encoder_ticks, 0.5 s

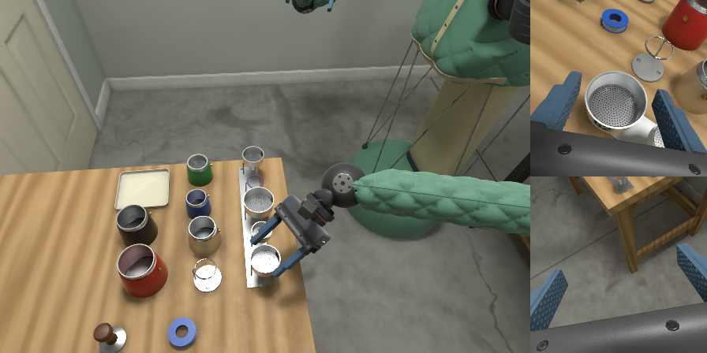R joints 47 30 -33 138 -115 87 14, 592 -5 278, 37 69 -61, 89 -45 3, 110. L joints 70 79 -82 106 -153 51 75, 826 646 96, 78 32 -54, 38 -93 -1, 72. Torso joints 621. Camera 903 949 757, -13 -60 -79, -98 18 3
2587,2390,1674,3613,735,3036,2204,110,2845,2947,1114,3250,306,2624,2902,72,621

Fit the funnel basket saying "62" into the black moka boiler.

2587,2390,1674,3612,735,3035,2204,110,2844,2946,1114,3248,306,2622,2903,58,621
